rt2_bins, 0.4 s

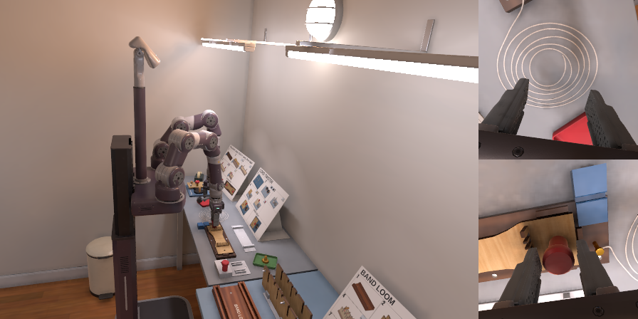R 325 -7 61, 1 1 -100, -1 100 1, 43. L 343 176 100, 0 0 -100, -82 57 0, 68. Base. Camera -86 -1591 992, 30 90 -32, 95 -29 7

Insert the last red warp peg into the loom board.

0 127 127 136 128 128 128 131 128 128 128 128 128 128 70 128 128 128
